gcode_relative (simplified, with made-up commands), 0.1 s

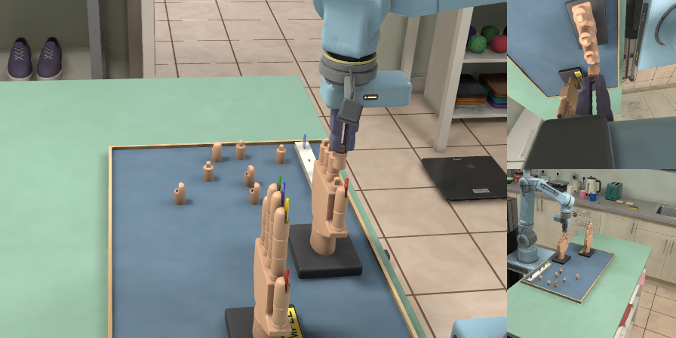R 413 -68 214, 0 0 -100, -100 0 0, 6. Camera 676 782 688, -15 -85 -51, -99 15 5

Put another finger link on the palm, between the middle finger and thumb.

G91 G1 X0.0 Y0.0 Z-4.1 A0.0 B0.0 C0.0 S0.0
